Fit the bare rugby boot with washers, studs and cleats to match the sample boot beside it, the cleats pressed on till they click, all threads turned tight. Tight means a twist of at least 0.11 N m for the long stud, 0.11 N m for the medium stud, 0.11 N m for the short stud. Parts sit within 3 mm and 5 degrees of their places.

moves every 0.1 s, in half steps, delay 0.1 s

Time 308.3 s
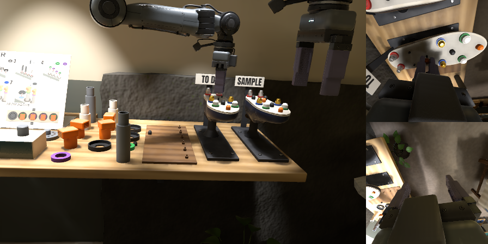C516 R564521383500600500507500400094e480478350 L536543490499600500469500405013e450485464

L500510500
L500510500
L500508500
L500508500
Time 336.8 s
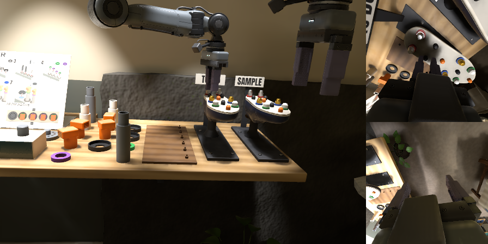C516 R564521383500600500507500400094e480478350 L530542500501600500551500414020e449486465

L455452440501500501540e466502438
L454456436501500501540e462500442
L458462440499500501540e462498447
L465470450499500501540e468496459
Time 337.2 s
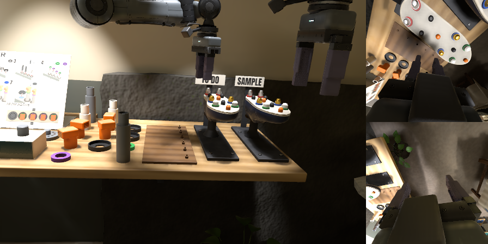C516 R564521383500600500507500400094e480478350 L521531487500600501551500414039e442486452

L473478462499500501540
L482486473499502501533
L487492484
L496496493500500500500e489500503
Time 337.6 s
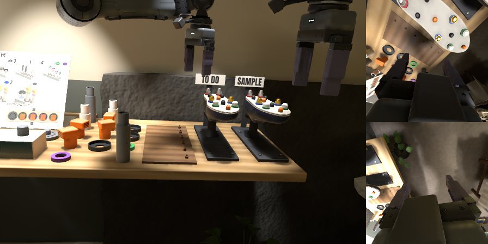C516 R564521383500600500507500400094e480478350 L515527479500600500551500414094e436485445

Le493502507
hold
hold
hold
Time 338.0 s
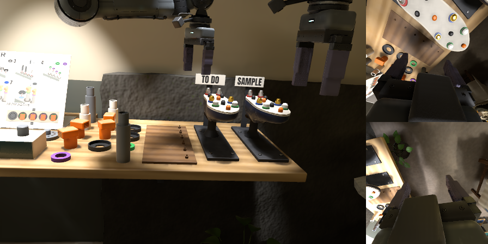C516 R564521383500600500507500400094e480478350 L515527479500600500551500414094e435485445

hold
hold
hold
hold
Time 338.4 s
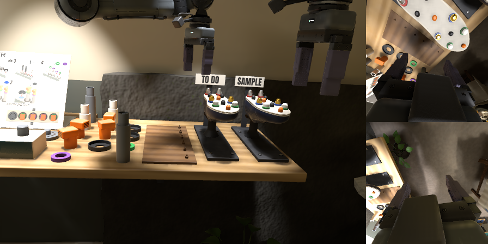C516 R564521383500600500507500400094e480478350 L515527479500600500551500414094e435485445

hold
hold
hold
hold
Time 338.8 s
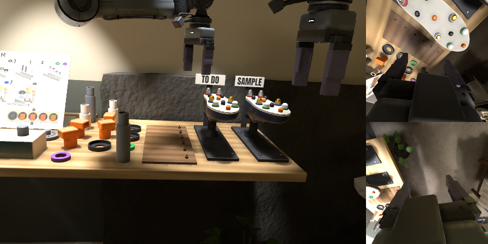C516 R564521383500600500507500400094e480478350 L515527479500600500551500414094e435485445

done
